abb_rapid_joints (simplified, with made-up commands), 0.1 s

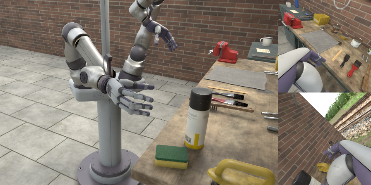R joints -2 49 76 -33 -28 94, 816 -161 175, 55 83 -10, 84 -55 1, 106, tips 16 -13 135, 28 115 137, 5 115 138, -18 116 134. L joints -42 -1 115 118 -81 -12, 373 188 214, 72 -13 -68, 5 -97 24, 106, tips 17 12 136, 28 -115 137, 5 -116 138, -18 -116 134. Camera 1382 -500 473, -81 43 -41, 46 89 3
T_ROB_R: MoveAbsJ [-2.3,48.9,75.7,-32.7,-27.6,93.6], v10, fine, tool0;
T_ROB_R: g_MoveTo 105.6;
T_ROB_R: Set_thumb [16.4,-12.8,135.5];
T_ROB_R: Set_index [28.4,115.2,137.2];
T_ROB_R: Set_middle [5.5,115.5,138.1];
T_ROB_R: Set_ring [-17.6,115.8,134.1];
T_ROB_L: MoveAbsJ [-41.8,-0.8,114.7,117.7,-81.4,-11.6], v10, fine, tool0;
T_ROB_L: g_MoveTo 105.6;
T_ROB_L: Set_thumb [16.5,12.1,135.8];
T_ROB_L: Set_index [28.4,-114.9,137.3];
T_ROB_L: Set_middle [5.5,-115.6,137.8];
T_ROB_L: Set_ring [-17.6,-116.1,133.8];

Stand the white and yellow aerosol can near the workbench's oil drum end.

Stop;
